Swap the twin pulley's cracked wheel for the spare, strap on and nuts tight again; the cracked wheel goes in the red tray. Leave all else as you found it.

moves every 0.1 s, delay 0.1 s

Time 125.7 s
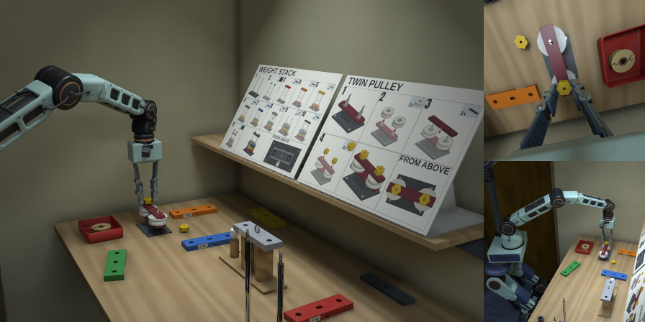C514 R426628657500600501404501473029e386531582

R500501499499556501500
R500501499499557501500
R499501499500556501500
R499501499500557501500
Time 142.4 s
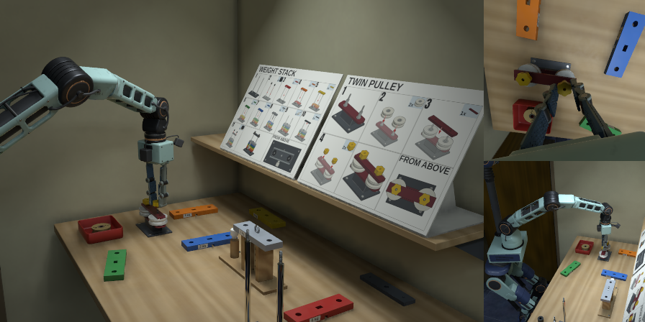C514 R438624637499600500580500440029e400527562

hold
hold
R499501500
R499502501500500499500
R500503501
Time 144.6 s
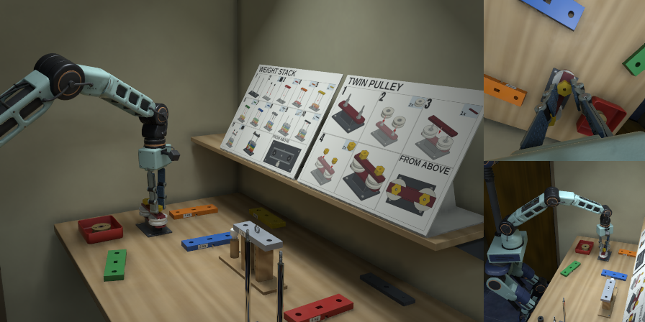C514 R437628636500600500452500412029e393524568

R499502500500557500500
R499502500500556500500
R499502500500556500500
R499502500500556500500
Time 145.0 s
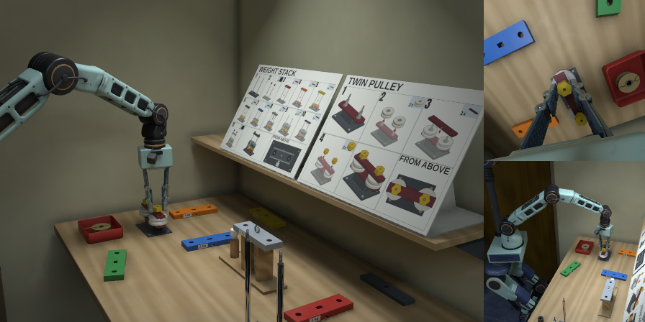C514 R437628636500600500402500479029e388522572

R499502500500557500500
R499502500500557500500
R499502500500557500500
R499502500500556500500
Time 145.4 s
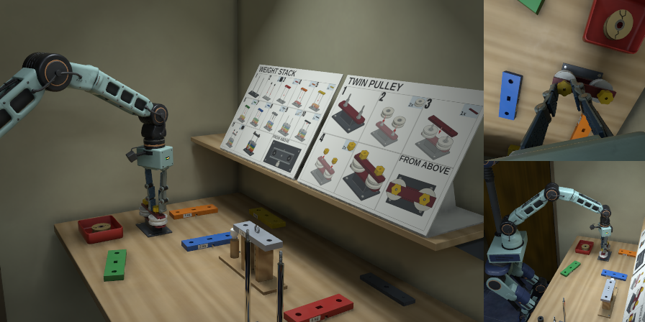C514 R437628636500600500421500561029e383522577

R499502501500556500500
R499502501500556500500
R499502501501557500500
R499502501501557500500
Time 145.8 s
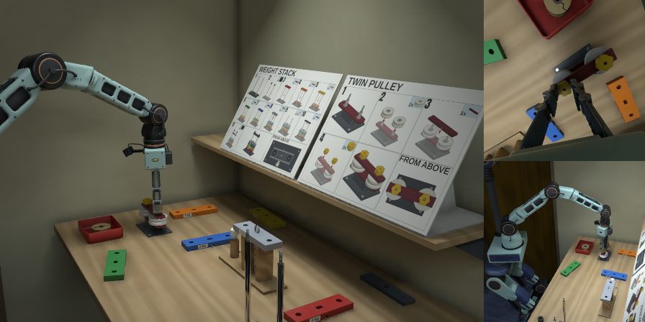C514 R437628637500600500504500600029e378523582

R499502501500557500500
R500502501500557500500
R500502501501557500500
R500502501500556500500
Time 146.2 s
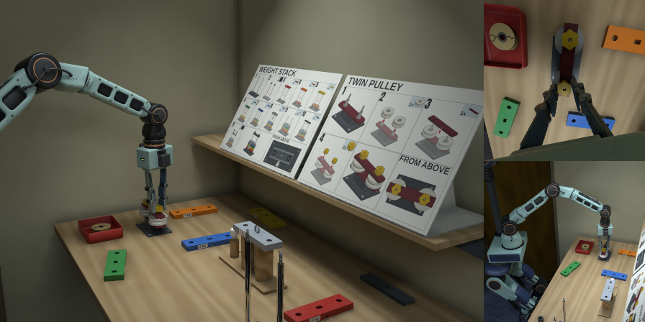C514 R437628637500600500579500561029e373525586

R500502501500556500500
R500502500500556500500
R500502500500557500500
R500502500500556500500
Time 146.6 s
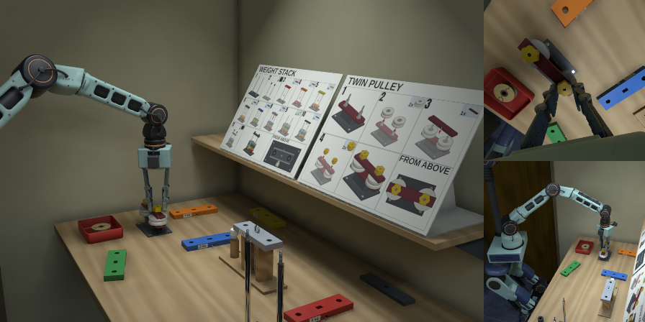C514 R437628637500600500600500491029e370526589

R500502500500552500500
R500502500500532500500
R500502501500511500500
hold
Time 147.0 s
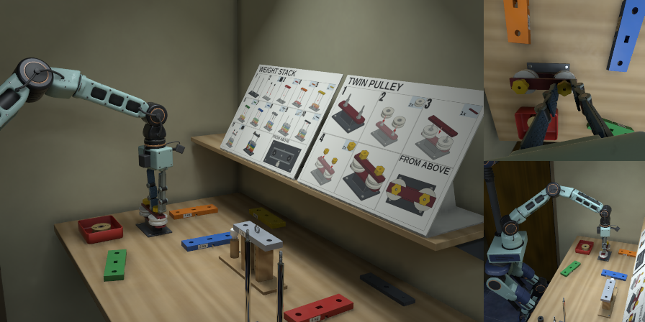C514 R437628637500600500569500428029e367529593

R500502500500500500500
R500500500
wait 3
R500500500500500500512
hold
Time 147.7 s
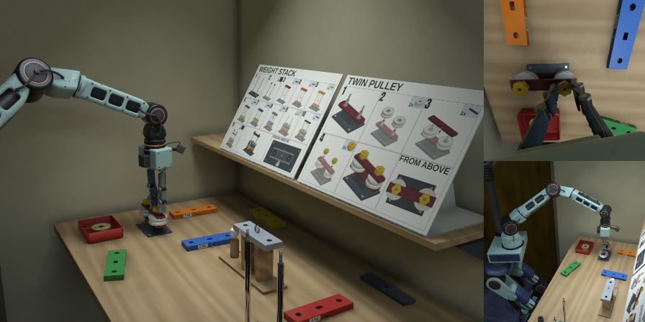C514 R437628637500600500569500427029e367529593

hold
hold
R500501500500498500500
R500501500500480500500
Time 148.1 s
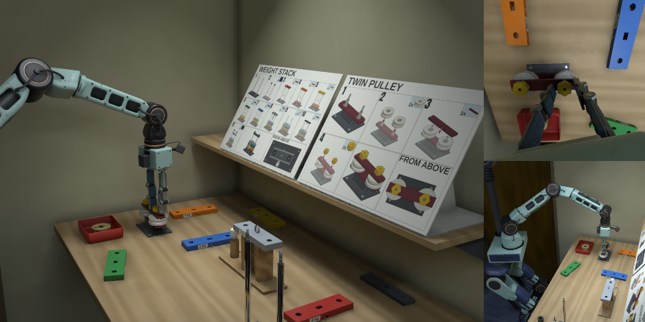C514 R437628637500600500569500428041e367529593

R500501500500458500500
R500501500500447500500
R499500500500444500500
R500500500500444500500
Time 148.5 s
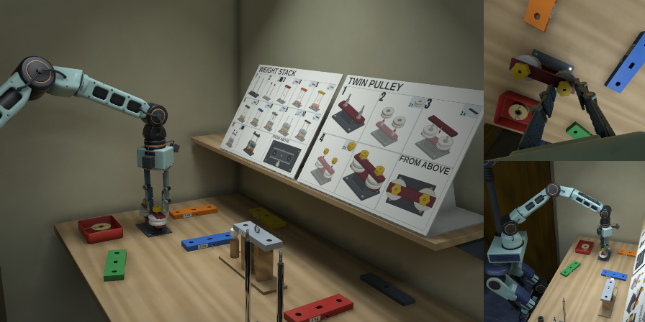C514 R437628637500600500599500483041e370526589

R500500500500444500500
R500500500500443500500
R500500500500444500500
R500499500500444500500
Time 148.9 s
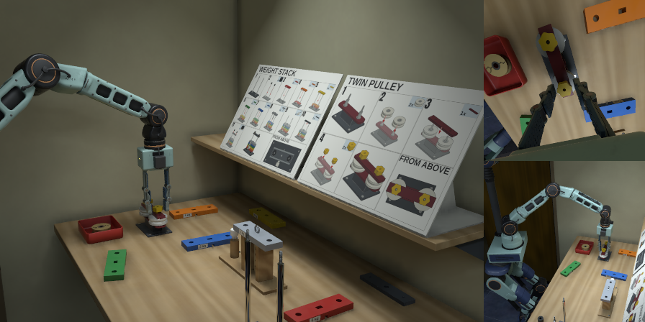C514 R437628637500600500584500554041e374525586

R500499500500443500500
R500500500500443500500
R500501500500444500500
R500500500500444500500
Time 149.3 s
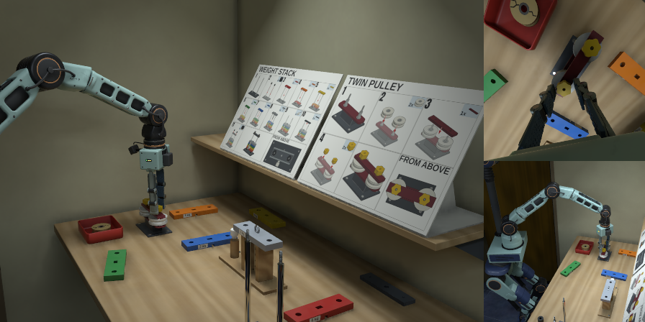C514 R437628637501600500513500599041e378523582

R500499500500443500500
R500499500500444500500
R500500500500443500500
R500500499500444500500
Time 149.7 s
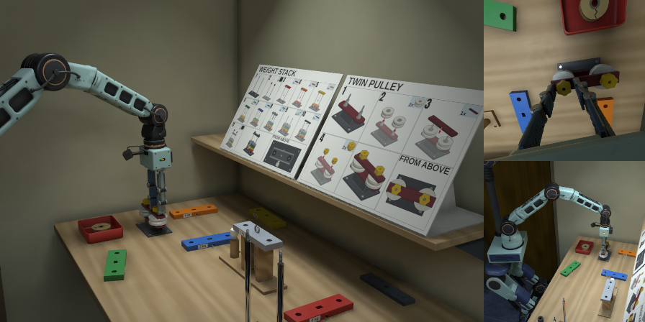C514 R437628637501600500425500567041e384522576

R500500499500445500500
R500500500500444500500
R500501500499444500500
R500500500499444500500
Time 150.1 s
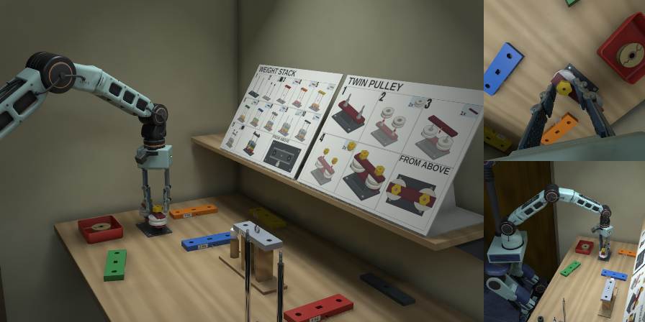C514 R437628637500600500401500488041e389523572

R500499500500443500500
R500500500500444500500
R499501500500445500500
R500500500500444500500
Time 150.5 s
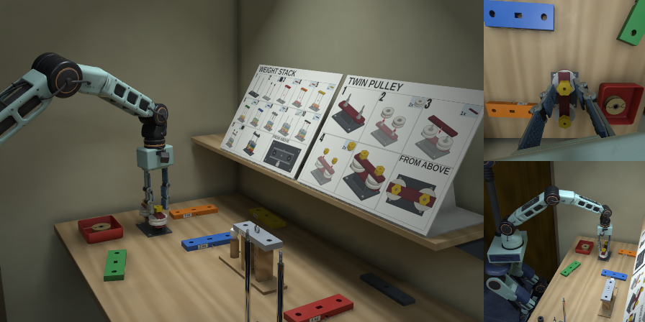C514 R437628637500600500444500417041e394524568

R500499500500443500500
R500500500500444500500
R500501500500445500500
R500500500500443500500
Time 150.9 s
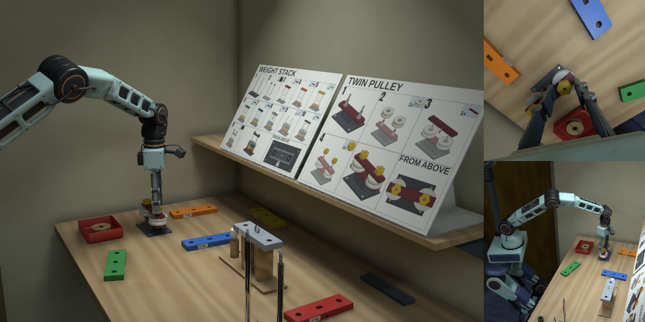C514 R437628637500600500526500403041e398526564

R500499500500444500500
R500500499500463500500
R500501500500486500500
hold
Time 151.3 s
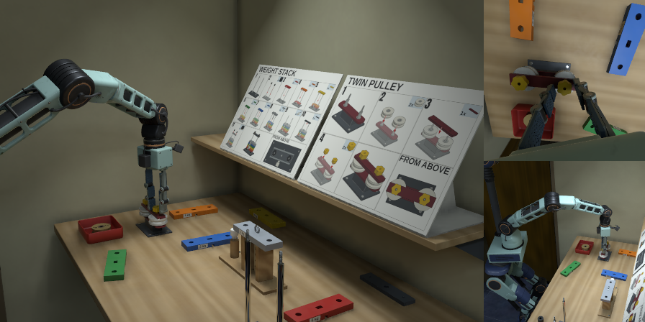C514 R437628636500600500580500440041e401528562

hold
R500500500500501500474
hold
hold
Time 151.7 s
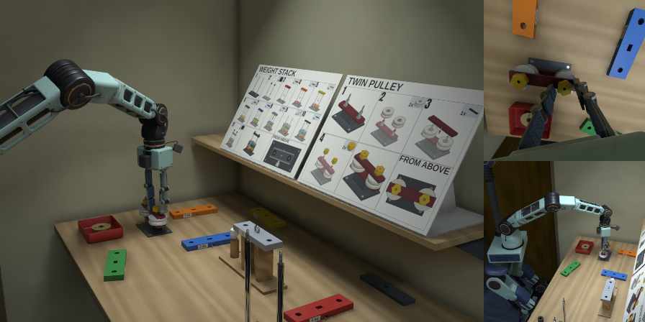C514 R437628637500600500580499440033e401528562

hold
R500499500500501500500
R500500500500519500500
R500500501501542501500
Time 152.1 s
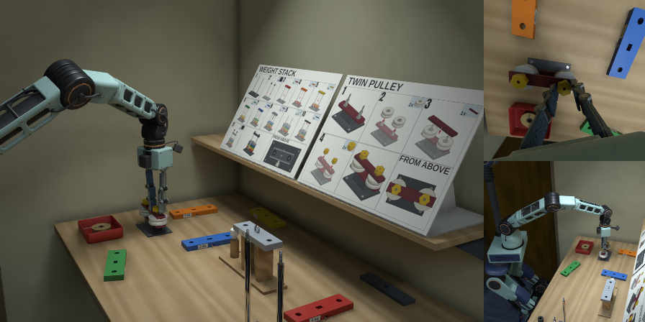C514 R437628636500600500577500436029e400528562

R500500501501554501500
R499500501500557500500
R499500501500556500500
R500500501500556500500
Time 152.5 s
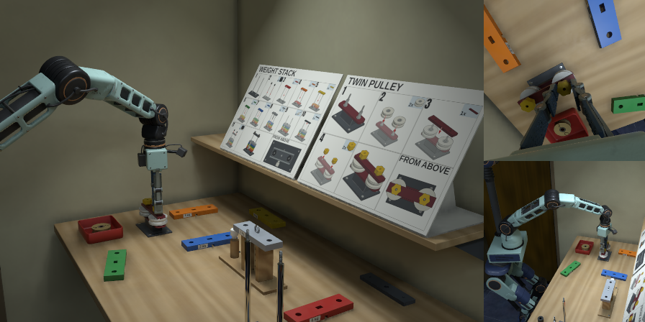C514 R437628637500600500518500402029e397526565

R500500500500556500500
R500500500500556500500
R500500500500556501500
R500500500500556500500
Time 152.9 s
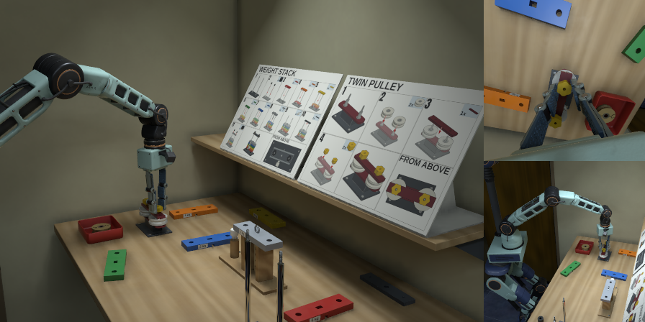C514 R437628637500600500429500429029e391523570

R499500500500557500500
R500500500500557500500
R500500500500556500500
R500500500500556500500
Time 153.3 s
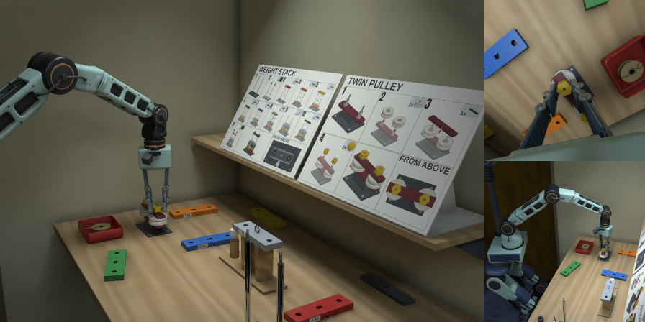C514 R437628637500600500400500507029e386522574

R500500500500557501500
R500500500500557501500
R499500500500556501500
R499500500500556501500
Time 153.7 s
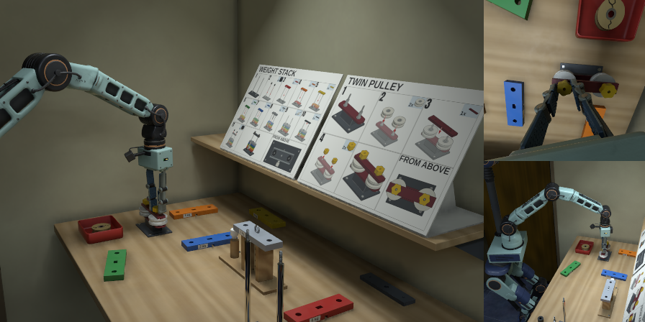C514 R437628637500600500432500573029e383522577

R500500500500557500500
R500500500500557500500
R500500500500557500500
R500500500500556500500
